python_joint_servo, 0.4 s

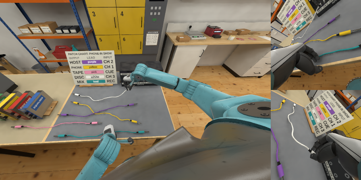R joints 47 40 -51 100 37 -69 33, 535 -209 959, -1 -3 -100, 97 23 -2, 7, tips 15 36 124, 24 58 125, 7 58 125. L joints 10 9 -62 119 -20 -98 58, 295 7 882, -6 0 -100, -100 0 6, 24, tips 15 -28 124, 24 -67 126, 7 -66 125. Torso joints 396. Base. Head -28 48. Camera 110 -37 1450, 59 -31 -75, -47 -88 0
right.servo_j([0.818, 0.706, -0.890, 1.737, 0.649, -1.197, 0.571])
right.gripper.move(0.007)
right.move_thumb(0.015, 0.036, 0.124)
right.move_index(0.024, 0.058, 0.125)
right.move_middle(0.007, 0.058, 0.125)
left.servo_j([0.181, 0.162, -1.084, 2.081, -0.344, -1.705, 1.010])
left.gripper.move(0.024)
left.move_thumb(0.015, -0.028, 0.124)
left.move_index(0.024, -0.067, 0.126)
left.move_middle(0.007, -0.066, 0.125)
torso.move(0.396)
base.move(0.000, 0.000, 0.000)
head.move(-0.488, 0.844)

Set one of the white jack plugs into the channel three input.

right.servo_j([0.826, 0.839, -0.886, 1.724, 0.959, -1.043, 0.151])
right.gripper.move(0.000)
right.move_thumb(0.018, 0.061, 0.113)
right.move_index(0.022, 0.046, 0.121)
right.move_middle(0.005, 0.046, 0.119)
left.servo_j([0.182, 0.161, -1.084, 2.081, -0.344, -1.706, 1.010])
left.move_thumb(0.015, -0.027, 0.124)
left.move_index(0.024, -0.067, 0.125)
